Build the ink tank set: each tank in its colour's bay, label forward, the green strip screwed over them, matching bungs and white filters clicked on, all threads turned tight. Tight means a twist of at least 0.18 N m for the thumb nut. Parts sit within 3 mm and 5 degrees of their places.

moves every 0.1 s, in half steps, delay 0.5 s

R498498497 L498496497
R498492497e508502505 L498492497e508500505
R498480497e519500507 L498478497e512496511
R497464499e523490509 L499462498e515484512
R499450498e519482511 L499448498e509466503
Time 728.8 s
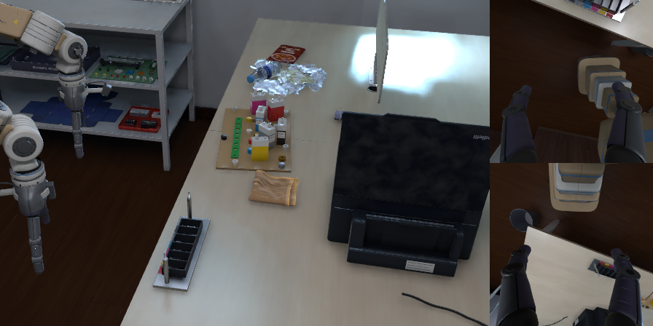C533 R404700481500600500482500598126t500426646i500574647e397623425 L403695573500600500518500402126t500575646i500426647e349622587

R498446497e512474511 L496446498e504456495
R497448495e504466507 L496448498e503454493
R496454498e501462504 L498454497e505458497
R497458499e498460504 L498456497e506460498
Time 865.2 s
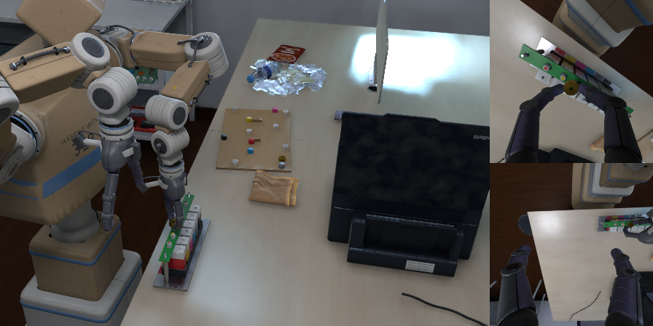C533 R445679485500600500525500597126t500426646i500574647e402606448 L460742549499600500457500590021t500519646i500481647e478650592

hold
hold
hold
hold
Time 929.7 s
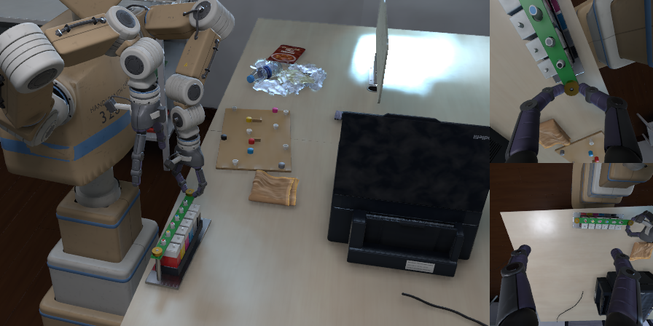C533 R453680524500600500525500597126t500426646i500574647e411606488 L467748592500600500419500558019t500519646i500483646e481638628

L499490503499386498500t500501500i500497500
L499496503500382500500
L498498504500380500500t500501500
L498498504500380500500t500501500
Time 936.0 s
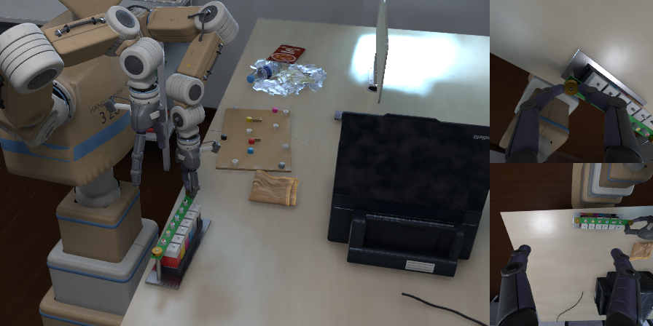C533 R453680524500600500525500597126t500426646i500574647e411606488 L467748592500600500529500404019t500518646i500482646e484642630

L499498503500620500500e505506504
L499498503500618500500
L499498503500620500500
L499498503500618500500
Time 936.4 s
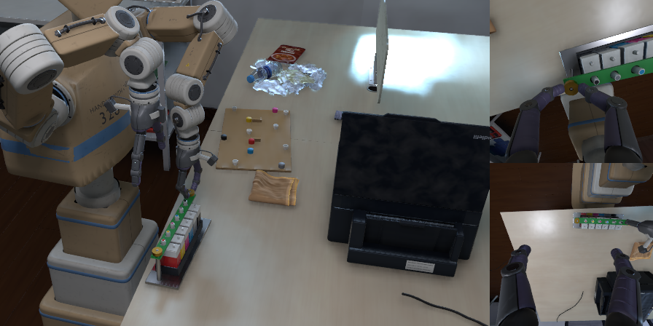C533 R453680524500600500525500597126t500426646i500574647e411606488 L467748592500600500445500416019t500518646i500482646e483641630

L498498501500612500500
L498498501500570500500
hold
L499498503498504501500
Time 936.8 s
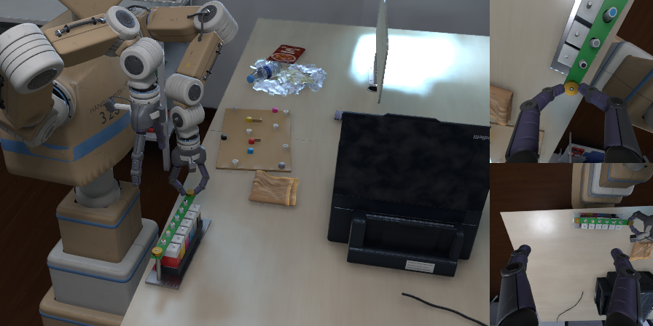C533 R453680524500600500525500597126t500426646i500574647e411606488 L467748592500600500401500488019t500518646i500483646e483641630

hold
hold
Lt500491497i500514495
L499496503500498500500t500497499i500505499
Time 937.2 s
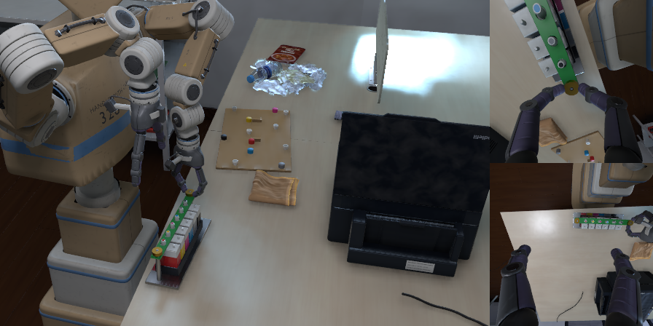C533 R453680524500600500525500597126t500426646i500574647e411606488 L467748592500600501418500557019t500518646i500483646e481638628

L499496503500496500500t500501500i500499500
L499496503500488500500t500503500i500497500
L497494502499450498500t500503500i500496500
L497490502499408498500
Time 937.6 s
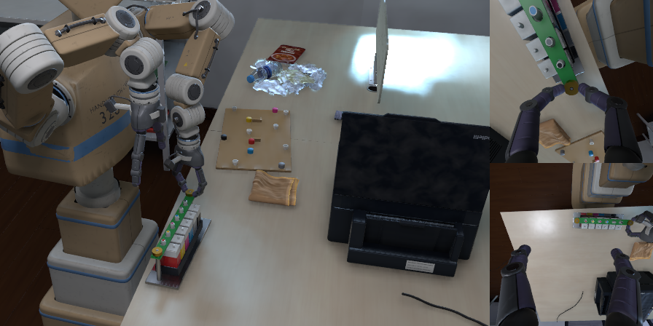C533 R453680524500600500525500597126t500426646i500574647e411606488 L467748592500600500419500558019t500518646i500483646e481638628

L498490501500388500500
L499494503500382500500t500501500i500498500
L499498503500380500500
L497500502500380500500
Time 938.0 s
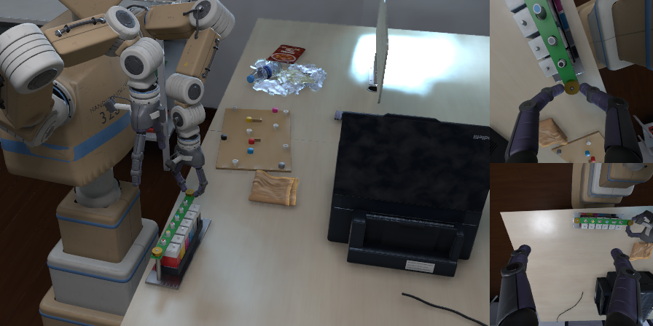C533 R453680524500600500525500597126t500426646i500574647e411606488 L468747592500600500414500551024t500521646i500481646e481638629

L497498502500382500500
L499498503500380500500
L499498503500382500500
L498498501500382500500
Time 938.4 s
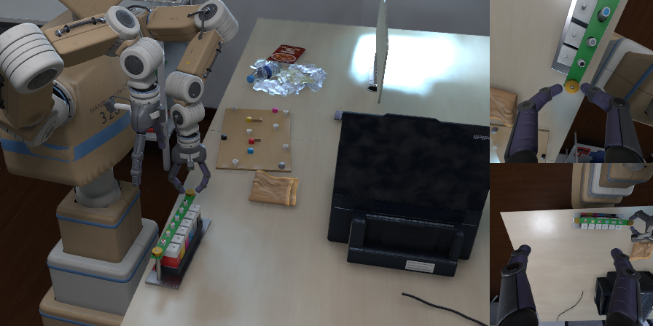C533 R453680524500600500525500597126t500426646i500574647e411606488 L467746592500600500404500472029t500523646i500478647e484641631

L498498501499382498500e505518504
L497498502500380500500
L497498502500382500500
L499498503500384500500e501510502
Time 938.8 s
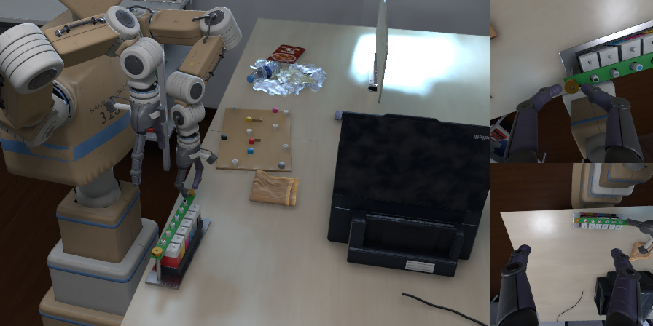C533 R453680524500600500525500597126t500426646i500574647e411606488 L467746592500600500460500408030t500523646i500477647e486646633

L499498503500382500500e500498500
L499496503500382500500
L497498502500380500500e499500498
L498498504500380500500
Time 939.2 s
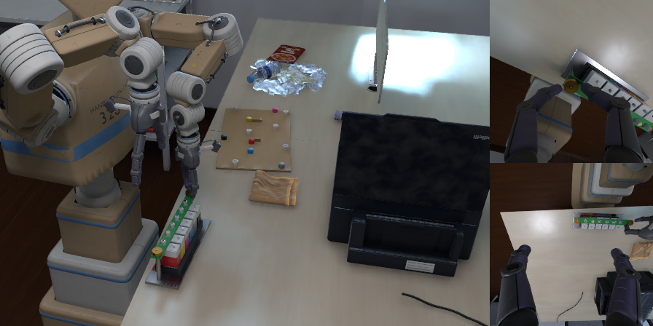C533 R453680524500600500525500597126t500426646i500574647e410606488 L467746592500600500544500410030t500523646i500477647e488651634

L499498503500380500500e500496500
L499498503500382500500e499494498
L498496501500382500500
L498498501500380500500e499500498
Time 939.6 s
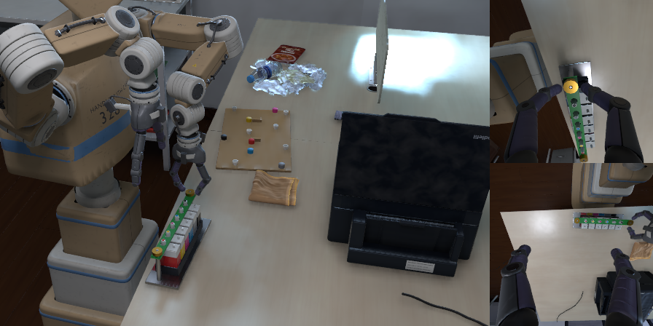C533 R453680524500600500525500597126t500426646i500574647e410606488 L467746592500600500597500475030t500523646i500477647e488653635

L499498503500380500500
L498498504500382500500e501496502
L497498502500382500500e499496498
L498498501499382498500
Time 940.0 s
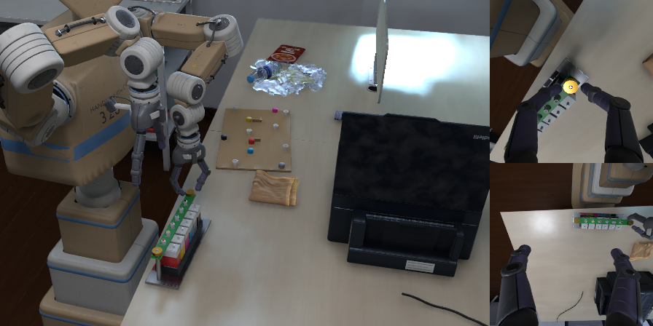C533 R453680524500600500525500597126t500426646i500574647e411606488 L467746592500600500581500558030t500523646i500477647e488652635

L498502501499380498500
L499506503498388501500e502506503
L499504503498430501500
hold
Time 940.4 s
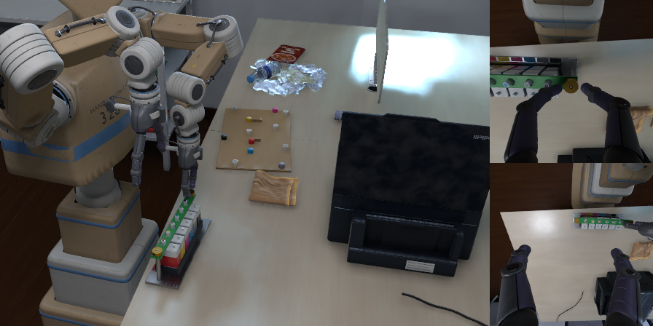C533 R453680524500600500525500597126t500426646i500574647e410606488 L467746592500600500508500600030t500523646i500477647e488652635

L497500502500496500500
hold
hold
hold
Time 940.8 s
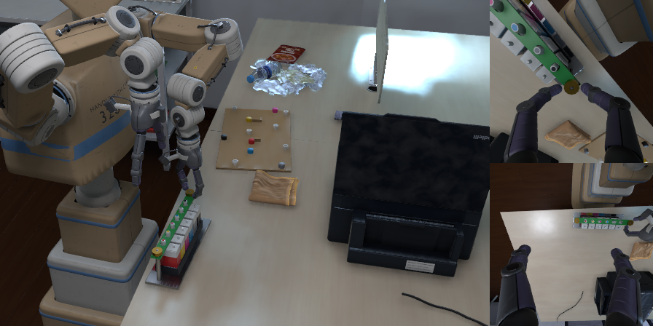C533 R453679524500600500525500597126t500426646i500574647e411605488 L468747592500600500433500574030t500523646i500477647e488654635

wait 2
L499496503500502500500t500495500i500505500
L499496503500504500500
Lt500495500i500505500
L499498503499502498500t500500499i500505500
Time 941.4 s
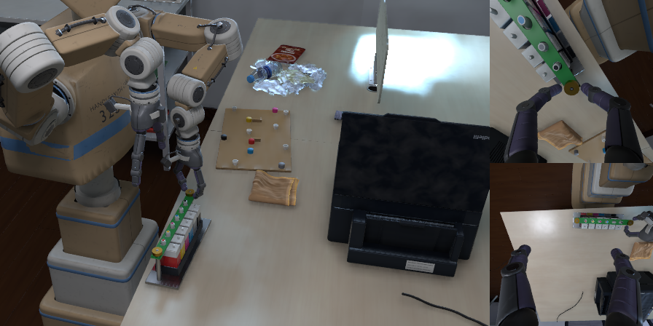C533 R453680524500600500525500597126t500426646i500574647e411605488 L467748592500600500429500571030t500523646i500477647e488654634

L499498503499504498500t500497499i500503499
L499498503500512500500t500492497i500510496
L498498504500550500500t500487496i500516493
L499498503500592500500t500486495i500519492
L499498503500616500500e494476494
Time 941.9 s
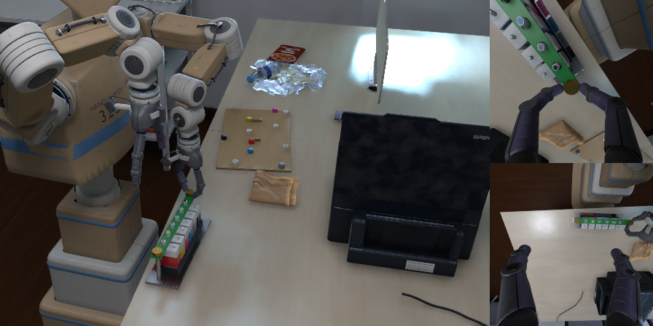C533 R453680524500600500525500597126t500426646i500574647e411605488 L467747592500600500431500572023t500520646i500481647e488654635

L499498503500620500500
L498496504500618500500
L499498503500620500500e488472489
L499498503500622500500
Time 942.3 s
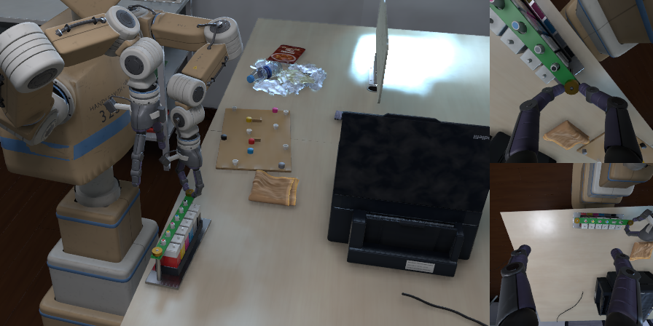C533 R453680524500600500525500597126t500426646i500574647e411605488 L467748592500600500443500582020t500519646i500482646e488653634

L498496504500620500500
L498498504500620500500
L499498503500618500500
L499496503500620500500
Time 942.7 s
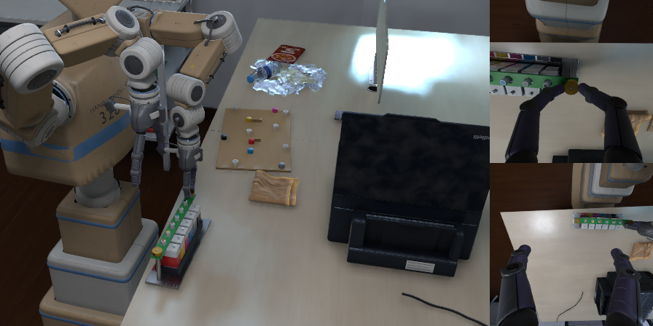C533 R453680524500600500525500597126t500426646i500574647e411606488 L467748592500600500523500597019t500518646i500482646e487649633

L499498503499618498500e495492496
L499498503499618498500e500502500
L499498503500618500500e500500500
L499498503500618500500e504506502
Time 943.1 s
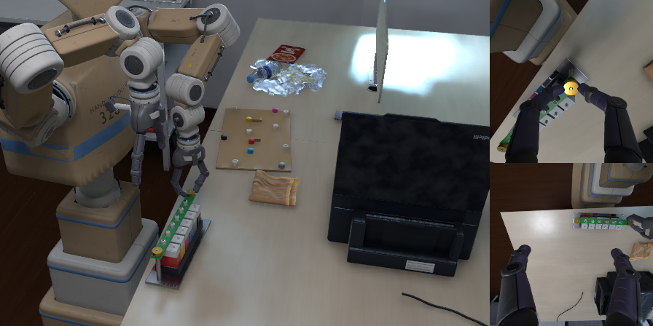C533 R453680524500600500525500597126t500426646i500574647e411606488 L467748592500600500590500544019t500518646i500482646e485644631

L499498503499616498500
L499498503499620498500e499500498
L499498503500618500500e500500500
L499498503500618500500e500502500
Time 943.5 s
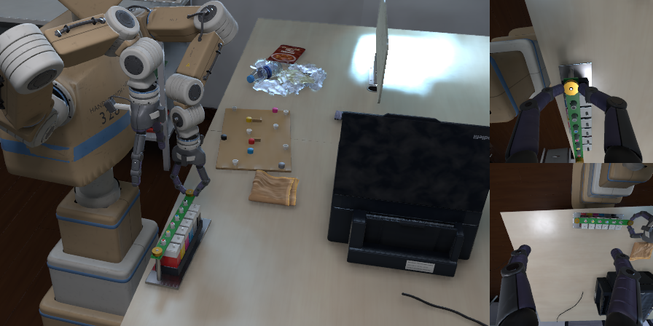C533 R453680524500600500525500597126t500426646i500574647e411606488 L467748592500600500591500459019t500518646i500482646e484642630

L499498503499620498500e500502500
L499498503499620498500e500500500
L499498503500620500500e499500498
L499498503500618500500e500500500
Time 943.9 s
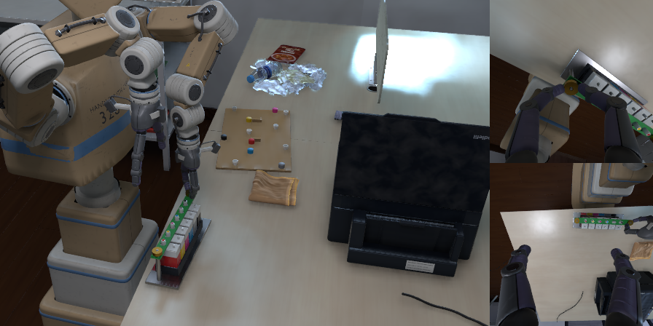C533 R453680524500600500525500597126t500426646i500574647e411606488 L467748592500600500528500404019t500518646i500482646e484641630

L501498502500618500500e500502500
L501498502500618500500
L499498503500618500500
L499498503499618498500
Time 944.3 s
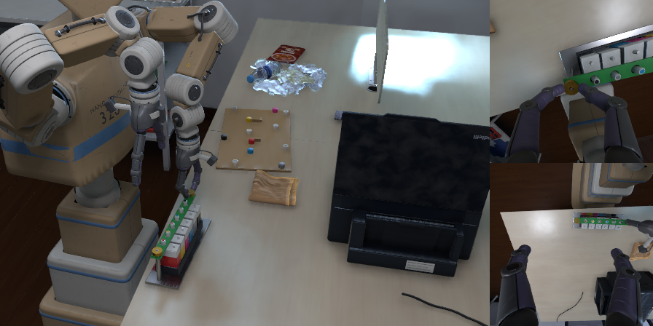C533 R453680524500600500525500597126t500426646i500574647e411606488 L467748592500600500445500417019t500518646i500482646e483642630

L499498503499612498500
L499498503500572500500
hold
hold
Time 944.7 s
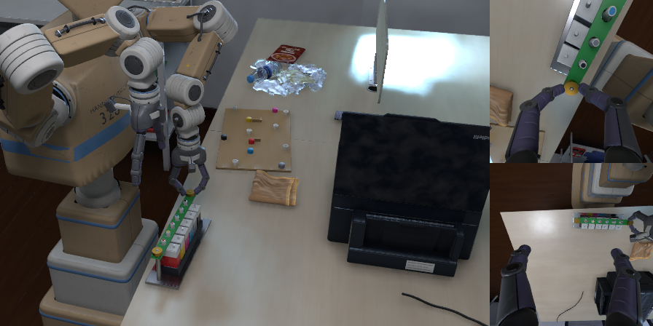C533 R453680524500600500525500597126t500426646i500574647e410606488 L467748592500600500401500489019t500519646i500483646e483641630

L499498503500500500500
hold
Lt500490497i500514495
L498496501500498500500t500497499i500505499
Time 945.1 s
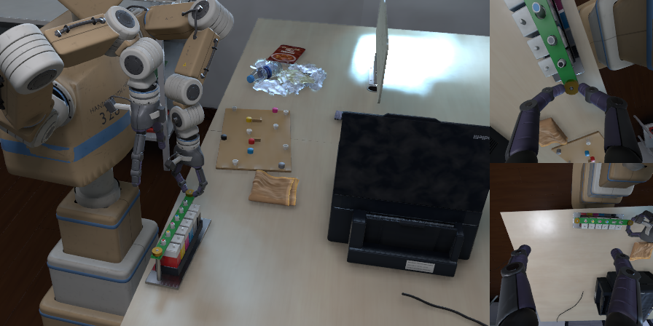C533 R453680524500600500525500597126t500426646i500574647e410606488 L467748592500600500418500557019t500519646i500483646e480637628

Lt500501500i500499500
L499498503500496500500t500503500i500497500
L498498504500488500500t500503500i500496500
L497492502499450498500
L497488502497408499500
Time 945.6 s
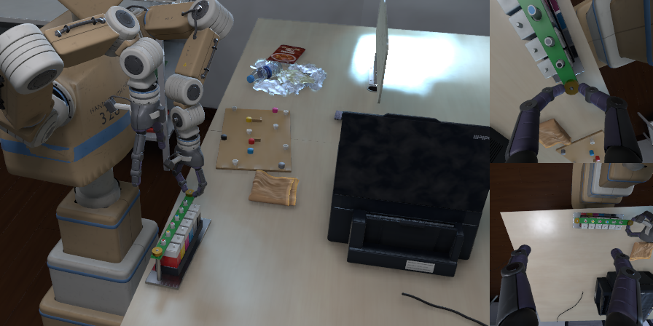C533 R453680524500600500525500597126t500426646i500574647e411606488 L467748592500600500419500559019t500519646i500483646e480637628

L499492503498386501500t500501500i500498500
L499496503500382500500
L498498501500382500500
L498498501500378500500
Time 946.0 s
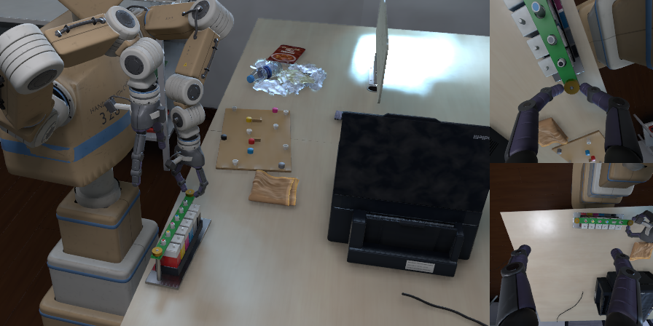C533 R453680524500600500525500597126t500426646i500574647e410606488 L468748592500600501414500552026t500522646i500479646e480637628

L498498501500380500500
L498498501500382500500
L497498502500380500500
L498498504500382500500e505516504
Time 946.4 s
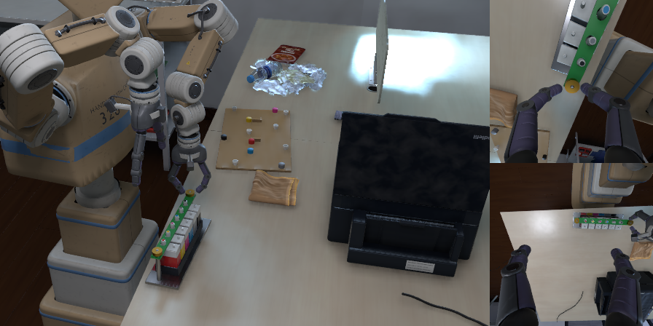C533 R453680524500600500525500597126t500426646i500574647e410606488 L468746592500600500404500474029t500523646i500477646e484641631

L499498503500380500500
L498496501500384500500
L499498503502380499500
L498498504502380499500
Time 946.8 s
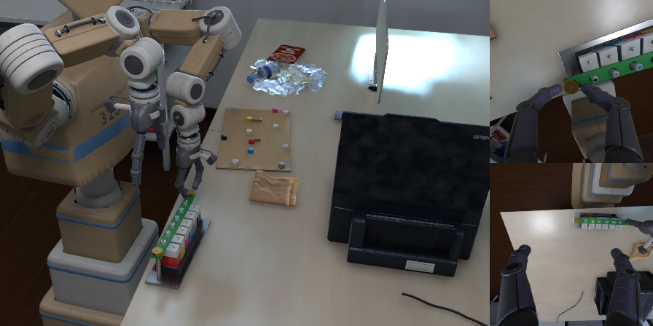C533 R453680524500600500525500597126t500426646i500574647e410606488 L467747592500600500459500409030t500523646i500477646e486646633

L499498503499384498500e500502500
L499498503499382498500
L497498502500382500500e499502498
L497498502500382500500e503500501
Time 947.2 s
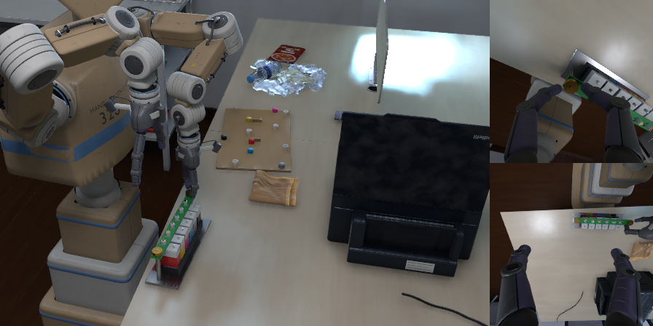C533 R453680524500600500525500597126t500426646i500574647e410606488 L467746592500600500543500410030t500523646i500477646e488650634

L499496503500380500500e501502502
L499498503500380500500e500496500
L498498501498382501500
L498496501498380501500e498500501
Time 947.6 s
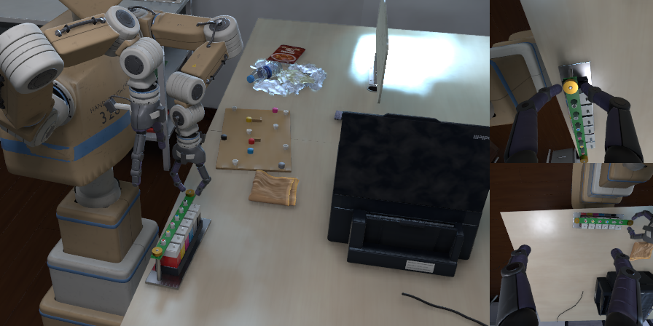C533 R453680524500600500525500597126t500426646i500574647e411606488 L467747592500600500597500474030t500523646i500477646e488652635

L498498504500380500500e499494498
L499498503500384500500
L499498503500380500500e501502502
L499500503500382500500
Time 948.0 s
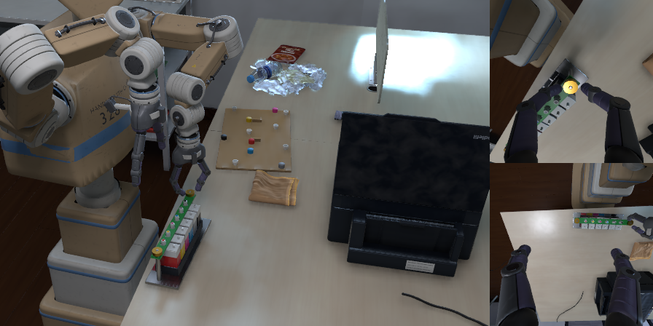C533 R453680524500600500525500597126t500426646i500574647e410606488 L468746592500600500582500558030t500523646i500477646e488653634

L497502502500382500500e501516502
L497506502500388500500
L498504501499428498500
L499500503499474498500
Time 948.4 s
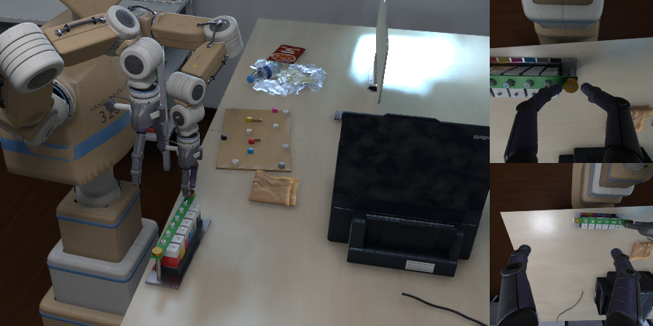C533 R453680524500600500525500597126t500426646i500574647e411605488 L467746592500600500509500600030t500523646i500477646e488653635

hold
hold
L498498501500500500500
hold
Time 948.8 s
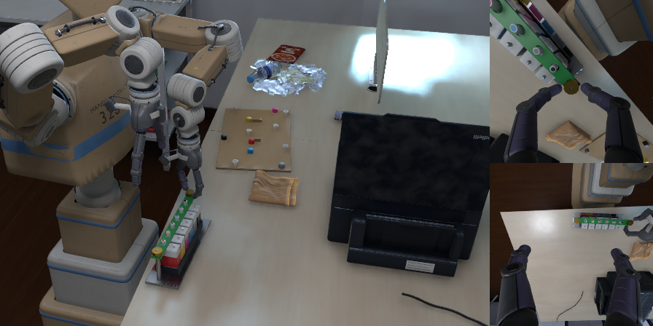C533 R453680524500600500525500597126t500426646i500574647e411606488 L467748592500600500434500575030t500523646i500477646e489656635

hold
hold
L498498504500502500500t500495500i500505500
hold
L499498503500504500500t500495500
